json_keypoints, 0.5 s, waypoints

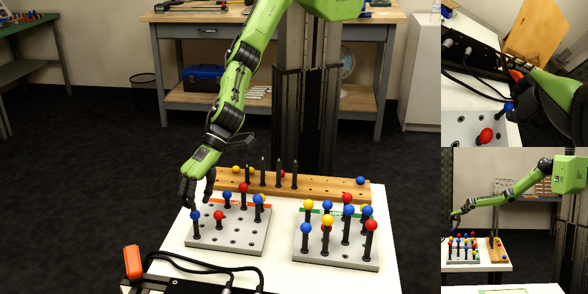R 532 -618 127, 8 -14 -99, 49 -86 16, 33, tips 15 23 124, 24 70 126, 6 70 125, -10 40 66. Camera 1395 -788 742, -85 23 -47, 28 96 -5
{"arm": {"points": [522.8, -602.0, 245.8, 518.9, -595.6, 123.2, 544.7, -640.8, 131.3], "thumb": [15.0, 22.9, 124.3], "index": [23.7, 70.5, 125.5], "middle": [6.1, 70.5, 125.5], "ring": [-9.9, 39.9, 66.2]}}

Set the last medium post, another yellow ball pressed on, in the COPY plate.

{"arm": {"points": [425.8, -443.5, 261.6, 420.3, -438.3, 139.0, 455.5, -476.5, 147.0], "thumb": [14.8, 23.0, 124.3], "index": [23.7, 71.1, 125.5], "middle": [6.1, 70.4, 125.5], "ring": [-9.9, 39.9, 66.3]}}
